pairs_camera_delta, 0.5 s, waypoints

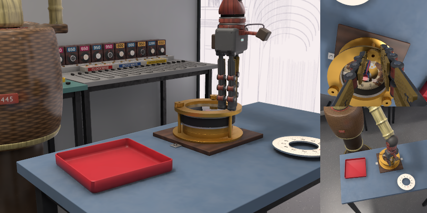R 175 -16 1002, 1 97 23, -53 20 -82, 28. Camera 334, -1 -97 -23

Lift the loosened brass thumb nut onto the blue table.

position x=+1 y=+0 z=+0 rotation rx=+0.4 ry=+30.5 rz=+7.5 grip=+5
